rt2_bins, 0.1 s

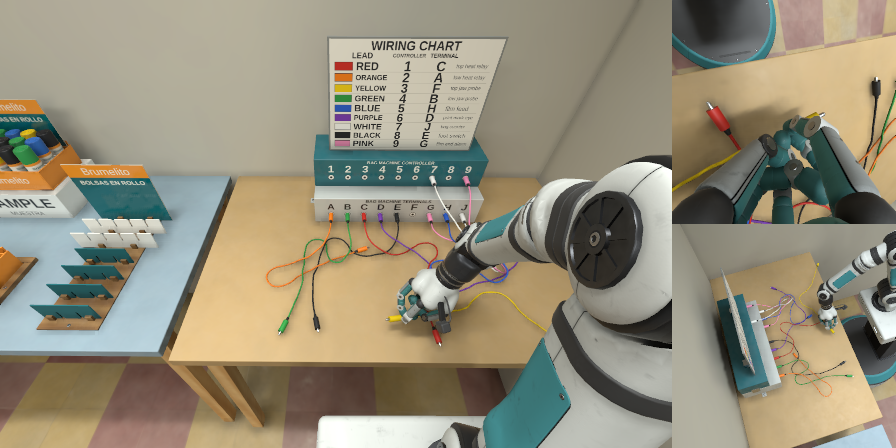R 388 13 889, -5 37 -93, 91 41 11, 16, tips 0 24 105, 12 -4 146, 8 11 146, 4 -10 126, 23 9 80. Base. Head 0 45. Camera 23 187 1557, 71 0 -71, 0 -100 0

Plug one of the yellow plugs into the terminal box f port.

0 136 133 129 127 129 111 218 128 128 128 128 128 128 128 128 128 128 128 128 128 128 128 128 128 128 128 128
